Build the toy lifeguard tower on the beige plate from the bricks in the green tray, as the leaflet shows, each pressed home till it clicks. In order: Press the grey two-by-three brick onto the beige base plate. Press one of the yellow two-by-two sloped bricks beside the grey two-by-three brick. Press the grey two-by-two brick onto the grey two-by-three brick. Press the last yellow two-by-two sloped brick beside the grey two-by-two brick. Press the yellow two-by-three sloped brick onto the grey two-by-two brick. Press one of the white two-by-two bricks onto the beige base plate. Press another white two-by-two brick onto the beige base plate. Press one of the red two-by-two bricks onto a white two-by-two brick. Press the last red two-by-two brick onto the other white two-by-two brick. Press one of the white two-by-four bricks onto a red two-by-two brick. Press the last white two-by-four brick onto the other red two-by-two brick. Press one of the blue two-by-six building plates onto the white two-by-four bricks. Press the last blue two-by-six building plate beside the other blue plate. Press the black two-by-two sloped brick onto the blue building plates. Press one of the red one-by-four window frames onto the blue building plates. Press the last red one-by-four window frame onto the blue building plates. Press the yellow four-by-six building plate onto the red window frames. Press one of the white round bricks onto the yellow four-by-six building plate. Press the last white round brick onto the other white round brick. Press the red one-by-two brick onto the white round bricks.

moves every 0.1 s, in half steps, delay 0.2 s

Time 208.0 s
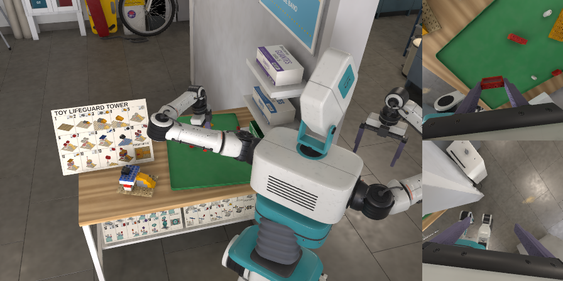C539 R661733521500600500584500446128e709700475 L498773584519598492542499591063e460700516

L391502445499550502500e506502452
L391500445499550502500e505504459
L391500445500550503500e506506462
L391502445500550503500e507504468
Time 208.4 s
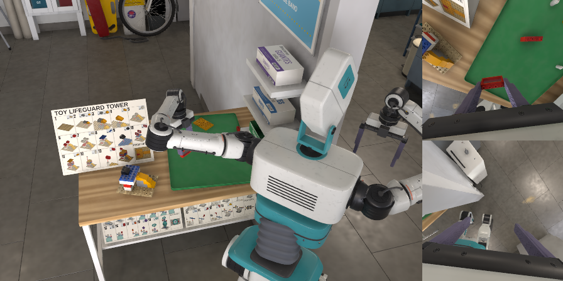C539 R661733521500600500584500446128e709700475 L474773572515598486572499569063e461701505

L391500445499548502500e506504472
L392500448499548502500e505504476
L392500448500550503500e504504481
L391500445500550503500e503504485
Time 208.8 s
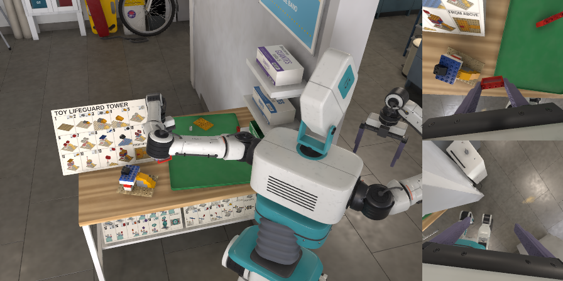C539 R661733521500600500584500446128e709700475 L450773559509598482592499539063e463703498

L393500446500548503500e503502490
L403506453500544503500e500508493
L417512461500538503500
L443524473498526503500
